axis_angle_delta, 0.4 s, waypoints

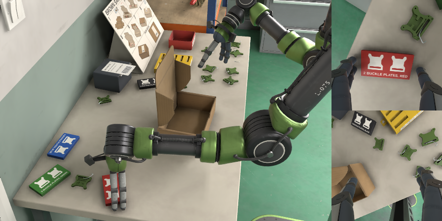R 452 -311 130, 27 14 -95, -44 -86 -25, 126, tips 0 -75 145, 12 74 147, -12 74 147. L 630 268 17, 9 5 -99, 46 -89 0, 126, tips 0 75 145, 12 -74 147, -12 -74 147. Base. Camera 278 985 868, 21 -77 -60, -97 -26 -1

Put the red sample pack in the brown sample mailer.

right position: 0.0 0.0 0.0; thumb: 0.0 0.0 0.0; index: 0.0 0.0 0.0
left position: 0.0 0.0 0.1; gripper: 12.1; thumb: 0.0 -0.5 0.0; index: 0.0 0.6 0.0; middle: 0.0 0.5 0.0
